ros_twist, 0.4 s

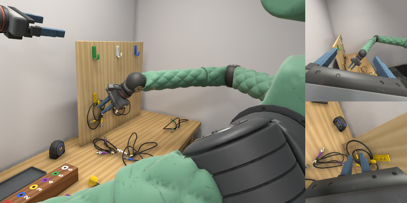R 851 -23 195, 62 41 -66, 70 8 71, 22. L 709 245 537, 18 -98 -7, -94 -15 -31, 110. Base. Camera -21 514 522, 69 -67 -27, -69 -72 5

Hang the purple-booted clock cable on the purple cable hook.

right_twist: {linear: {x: -0.006, y: 0.011, z: -0.049}, angular: {x: 0.37, y: 0.15, z: -0.60}}
right_gripper: {position: 0.026}
left_twist: {linear: {x: 0.000, y: 0.000, z: 0.000}, angular: {x: 0.00, y: 0.00, z: 0.00}}
left_gripper: {position: 0.110}
cmd_vel: {linear: {x: 0.000, y: 0.000}, angular: {z: 0.000}}
